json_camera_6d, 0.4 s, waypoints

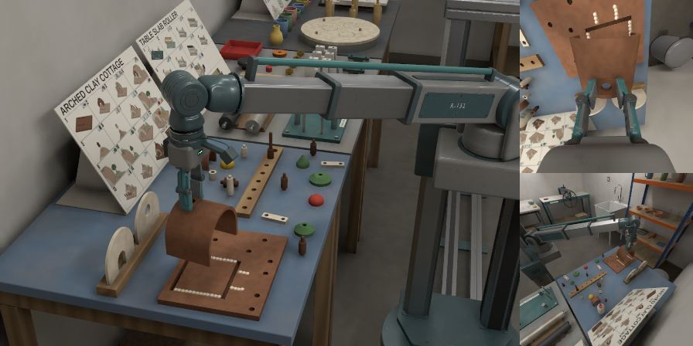R -137 49 1393, 1 86 51, -42 47 -78, 31. Base. Camera 942, 0 -86 -51
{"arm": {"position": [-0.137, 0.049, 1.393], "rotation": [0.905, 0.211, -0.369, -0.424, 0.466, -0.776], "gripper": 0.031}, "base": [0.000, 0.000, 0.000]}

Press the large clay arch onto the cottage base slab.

{"arm": {"position": [-0.133, 0.101, 1.401], "rotation": [0.968, 0.120, -0.221, -0.251, 0.493, -0.833], "gripper": 0.000}, "base": [0.000, 0.000, 0.000]}
